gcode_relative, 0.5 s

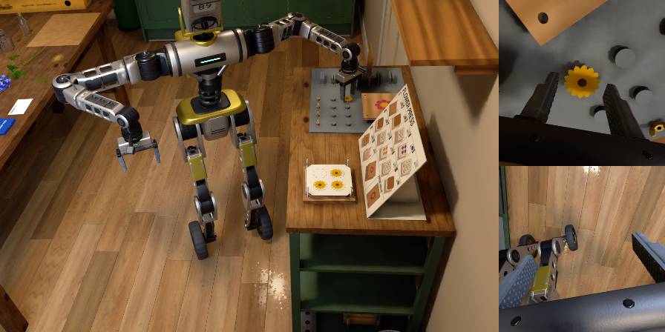R 300 -340 124, 0 0 -100, 0 -100 0, 110. L 99 582 40, 0 0 -100, 34 -94 0, 52. Base. Camera 1692 -298 1253, -72 18 -67, 31 95 -8

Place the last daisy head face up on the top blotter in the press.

T2 G91 G1 X-0.1 Y0.2 Z-6.4
